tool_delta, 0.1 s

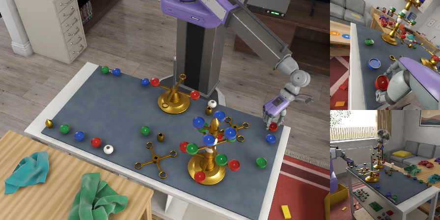R 470 1126 886, 7 98 -16, -92 0 -38, 22, tips 15 18 122, 15 75 123, 7 36 87, -8 31 78, -18 32 71. Base. Camera 1163, 0 76 65, 100 0 0

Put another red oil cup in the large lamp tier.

R499500503500500500495t500503500i500496500m500500499r500500499l500500500 B500500500
